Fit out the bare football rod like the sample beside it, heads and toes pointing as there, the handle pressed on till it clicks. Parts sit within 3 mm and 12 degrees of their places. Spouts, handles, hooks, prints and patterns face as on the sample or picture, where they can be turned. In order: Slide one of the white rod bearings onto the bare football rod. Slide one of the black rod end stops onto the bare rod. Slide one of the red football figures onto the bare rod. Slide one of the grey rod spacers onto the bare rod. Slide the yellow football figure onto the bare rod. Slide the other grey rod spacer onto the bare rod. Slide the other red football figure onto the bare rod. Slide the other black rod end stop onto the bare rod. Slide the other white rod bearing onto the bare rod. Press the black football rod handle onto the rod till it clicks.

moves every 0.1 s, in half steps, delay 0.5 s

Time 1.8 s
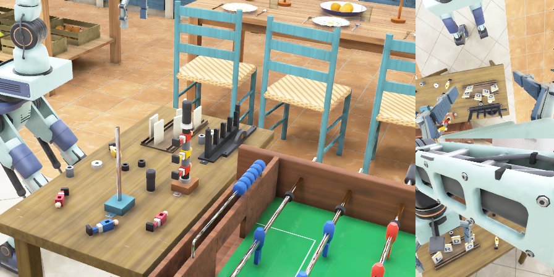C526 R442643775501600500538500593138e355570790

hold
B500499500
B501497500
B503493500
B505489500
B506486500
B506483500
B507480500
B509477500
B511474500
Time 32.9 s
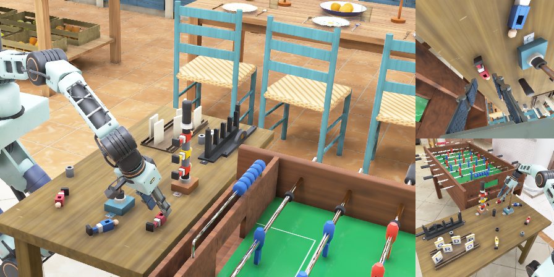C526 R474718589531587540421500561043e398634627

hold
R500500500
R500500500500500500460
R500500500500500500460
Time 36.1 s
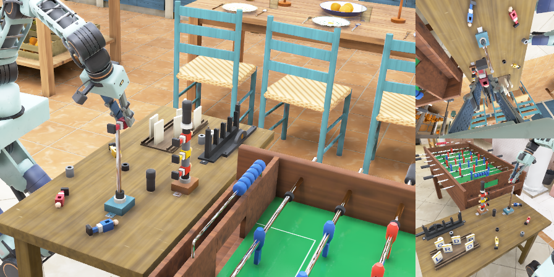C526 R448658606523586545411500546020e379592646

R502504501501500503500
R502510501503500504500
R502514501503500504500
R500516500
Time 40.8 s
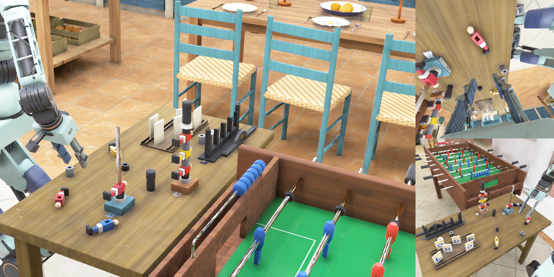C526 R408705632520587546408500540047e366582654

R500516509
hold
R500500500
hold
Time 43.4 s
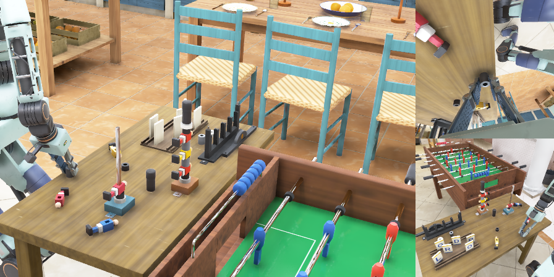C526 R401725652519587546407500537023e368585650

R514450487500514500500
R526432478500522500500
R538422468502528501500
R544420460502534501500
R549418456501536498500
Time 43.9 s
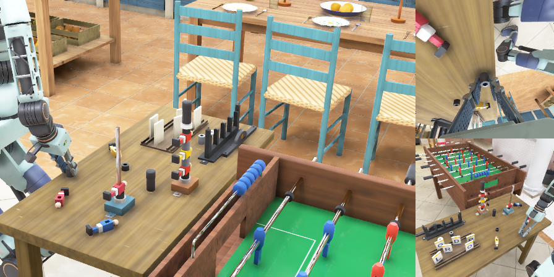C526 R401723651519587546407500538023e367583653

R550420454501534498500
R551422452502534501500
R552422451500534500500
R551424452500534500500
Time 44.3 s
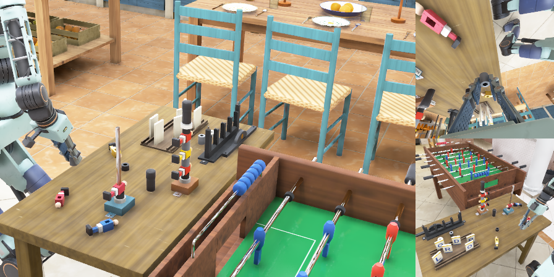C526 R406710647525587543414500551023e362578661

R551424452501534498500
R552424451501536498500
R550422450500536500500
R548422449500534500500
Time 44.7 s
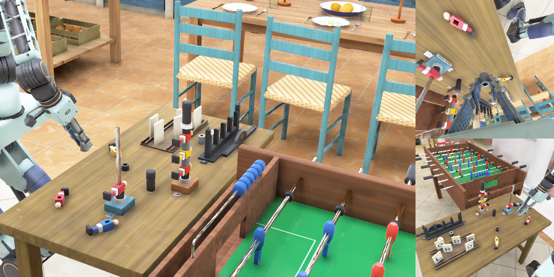C526 R419690635537587534433500574023e357574670

R547426446498534499500
R546440448498532499500
R543456450501528498500
R533482461501520498500
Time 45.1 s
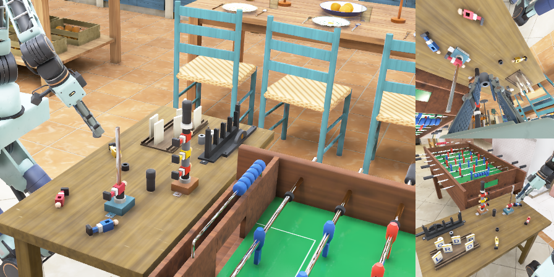C526 R430673625545586523455499589023e355572674

R522504476498512499500
R510508490498506499500
hold
R500500500
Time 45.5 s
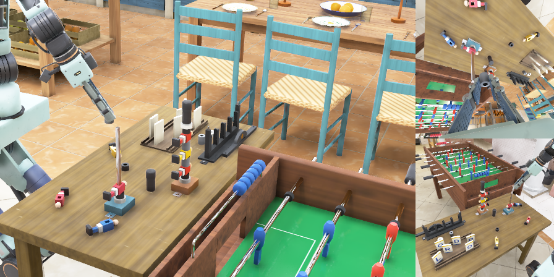C526 R439659615548587513475500597023e356573674

hold
R500500500
hold
R498504499
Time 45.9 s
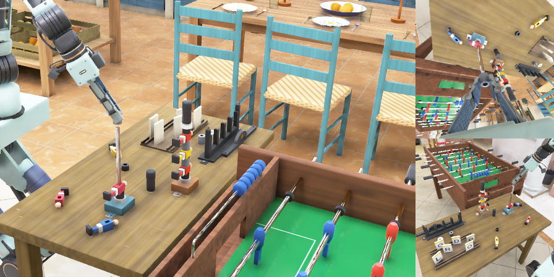C526 R444658609550586508485500599023e359574672

R500510500
R500516500
R500518500
R500520500
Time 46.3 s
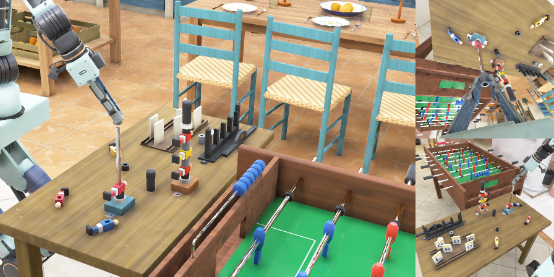C526 R444658609550586507485500599023e359574672

R500524500
R500536500
R499552502
R500572500
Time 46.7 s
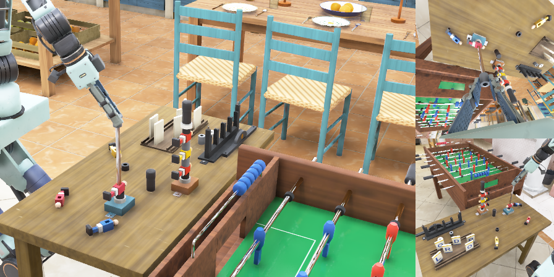C526 R444661609550586507485500599023e359574671

R500592500
R500604500
R500606500
R500596500e531524464
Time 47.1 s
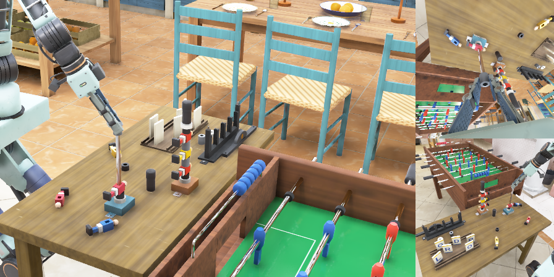C526 R444669609550586508485500599023e361575669

R500580500
R499560502
R499536502
R500518500
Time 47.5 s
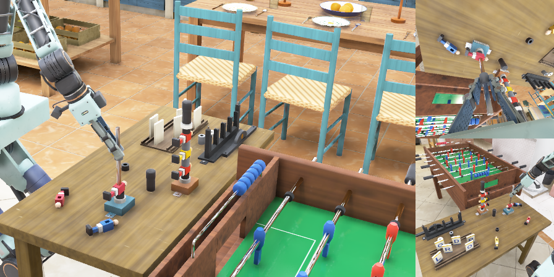C526 R444688609550586508485500599023e365578663

hold
hold
R500502500500502500516
hold
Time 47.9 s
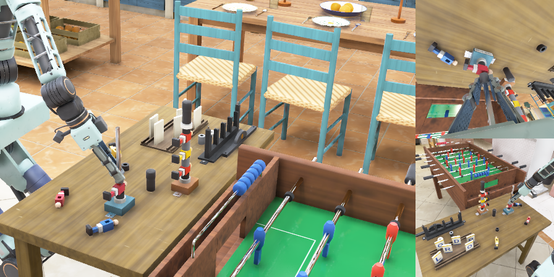C526 R444704609550586508485500599023e371583656

R500500500
hold
hold
hold
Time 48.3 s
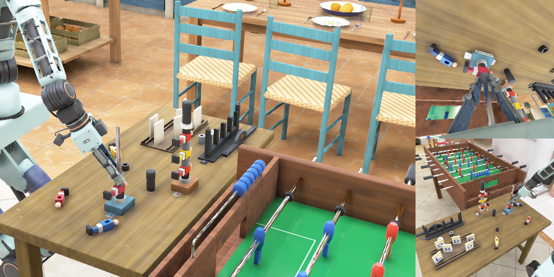C526 R444705609550586507485500599023e371584654

R489490499
R475482496
R458472493499500502500
R450468496499502506504
R458468502500506516500
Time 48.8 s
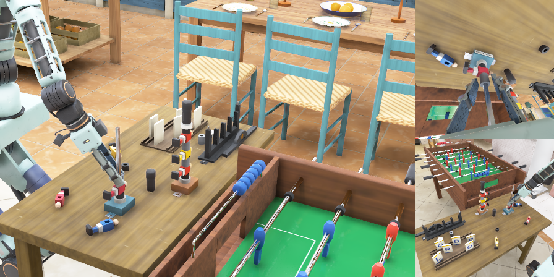C526 R444705609550586507486500599039e371584654

R472474510498512529500
R488482526497516535500
R499484540499518536500
R507492549499518536500
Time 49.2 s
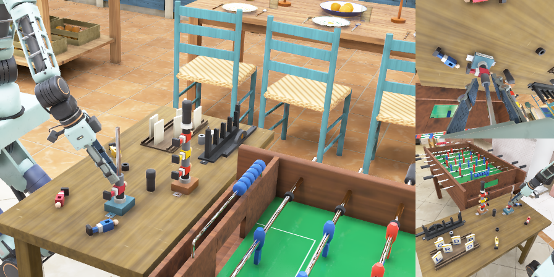C526 R437701608549587506486500599039e366580659

R513498552499520536500
R515502556502522535500
R515504560502524533500
R515508565504524530500
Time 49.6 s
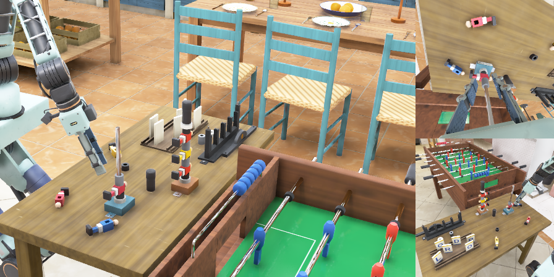C526 R432695612531595502496500600043e368577669

R514512571505526528500
R511514576507530524500
R511516585507534520500
R507520592505536512500
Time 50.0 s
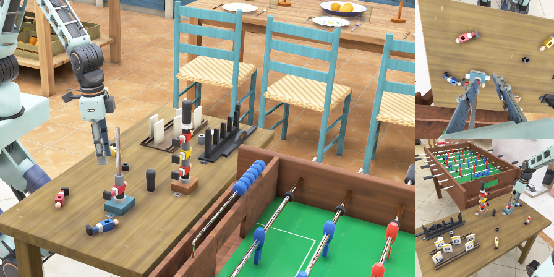C526 R434694622509600499509500600043e374578674

R502522597502536505500
R498522597499536497500
R494524595494536490500
R489522587490534485500
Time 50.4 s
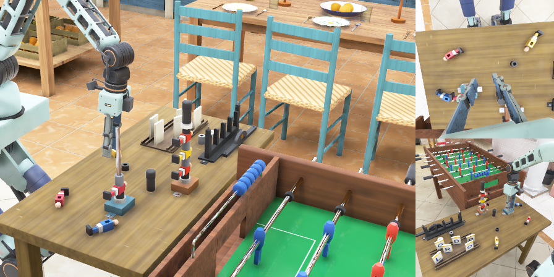C526 R438697640487599504533500595043e386583680

R488522580485530481500
R489524571481528481500
R487524566479526480500
R487526557476524480500e468492551
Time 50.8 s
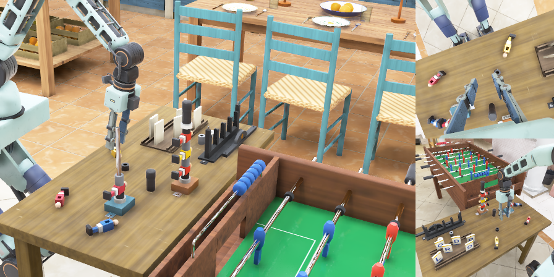C526 R438701658485599509554501584043e385581685

R485528553475522479500e478500561
R488532543476520482500e492506569
R492532532477518483500
R497524519483512489500
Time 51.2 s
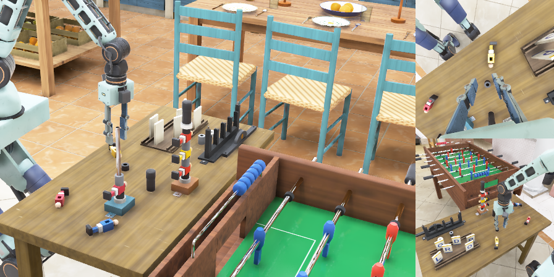C526 R435707678501600497574501567043e373575696

R497516510488506493500
R499508502495504497500
hold
hold
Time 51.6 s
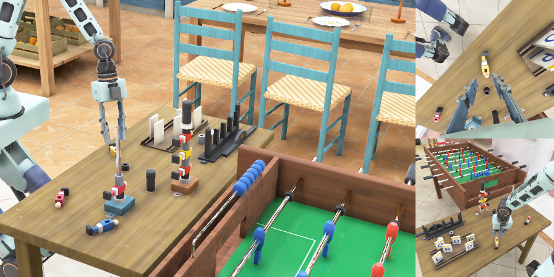C526 R433713688513597480583500556043e370576707

hold
R502508501
R502518501
R504530497500502500500
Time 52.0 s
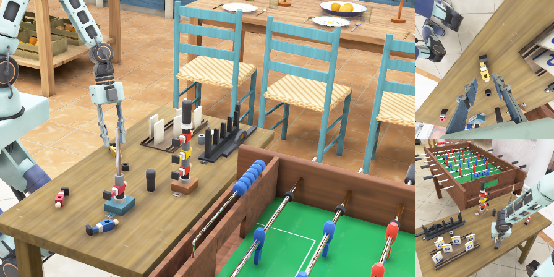C526 R432717690517594470586500551043e371579718

R505536496
R504530497
R502520496
R501510498
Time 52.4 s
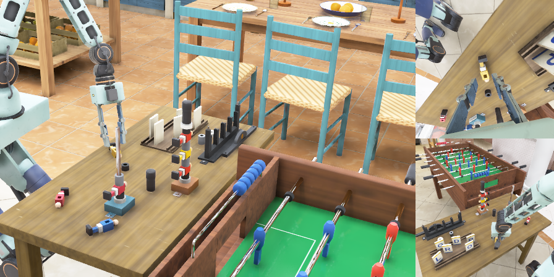C526 R432718690517594471586500550043e372579718

hold
hold
R498500499500500500460
R498500499500500500460
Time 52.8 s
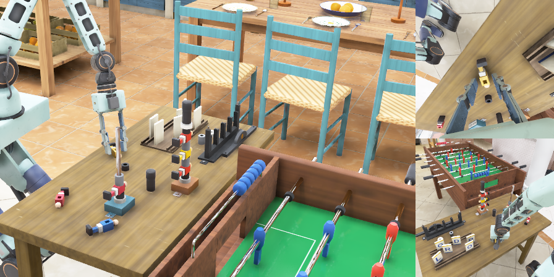C526 R433724690517594470587500550043e378583722

R500500500500500500460
R500500500500500500466
R500500500
hold
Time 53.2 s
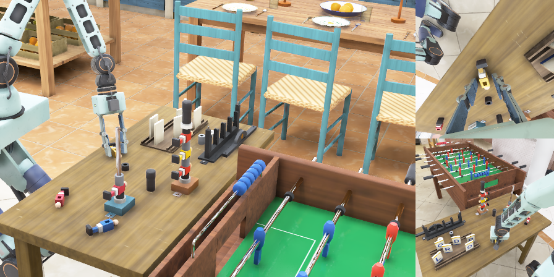C526 R433726690517594470587500550042e379584723

hold
hold
R501490498504500502500
R502476496509496505500
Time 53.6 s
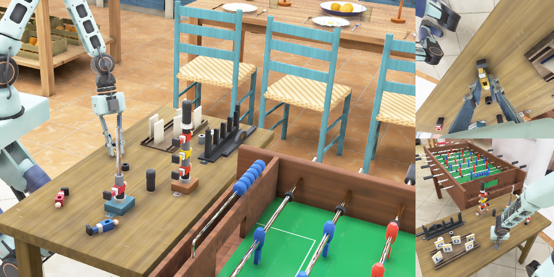C526 R433726690517594470587500550020e379584723

R503464490514486508500
R504456484515478510500
R508450477517472511500
R510448473516468513500
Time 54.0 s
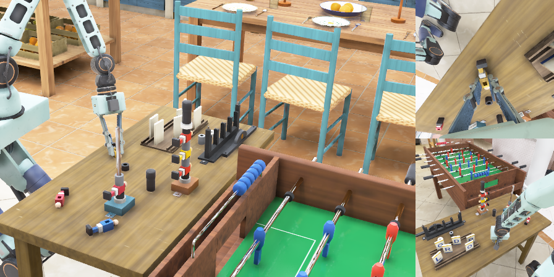C526 R433725689516594471587500550020e379583721

R510450469516466513500
R509452466513464514500
R508452464511464513500
R511452463509464512500
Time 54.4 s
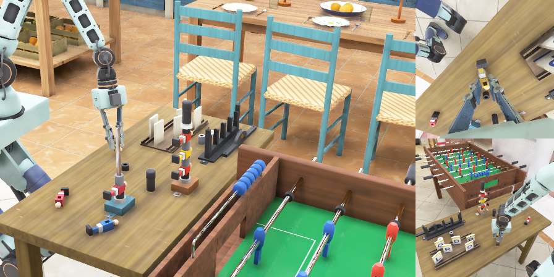C526 R434716686513598483578500562020e374576703

R511452458507464513500
R509454457505464512500
R509456457504462509500
R510456456504460509500
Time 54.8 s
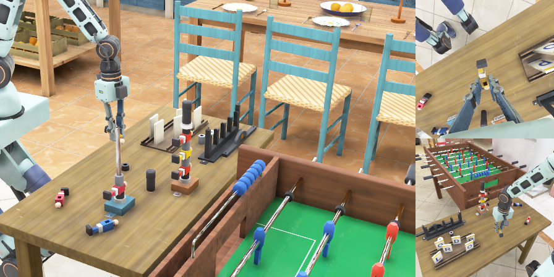C526 R436706680507600494562500578020e370574694

R510456456502462508500
R510456453500462504500
R508456452499462502500
R508458452499462502500
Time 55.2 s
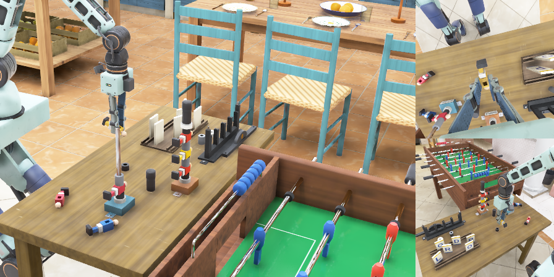C526 R438694669498600501535500594020e370574689

R509458450500462500500
R508460452501462498500
R505460448500460496500
R505460448501462494500
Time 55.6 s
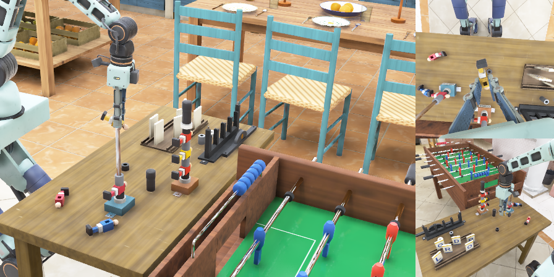C526 R440684659494600501507500600020e371575686

R505462448502464492500
R506464447503462490500
R505466448504462488500
R504468446507464488500
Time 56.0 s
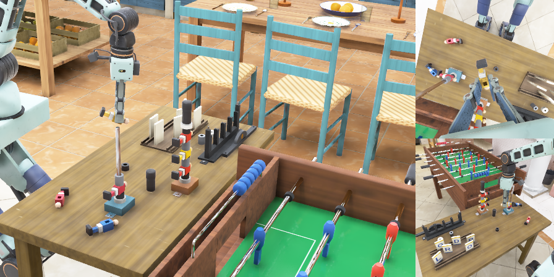C526 R442676650495600499481500598020e371575684

R504470446508464489500
R504472443509464487500
R504476443512466486500
R504478443512468486500
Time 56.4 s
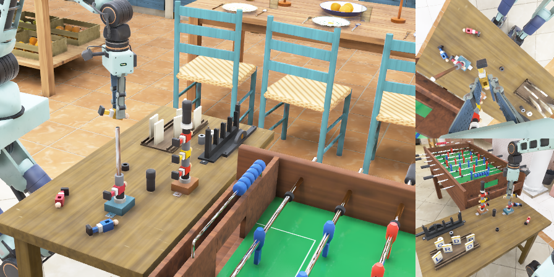C526 R443667637502600501451500587020e369575680

R506484442514466487500
R504490446516468488500
R503498452516474488500
R501502460512478491500
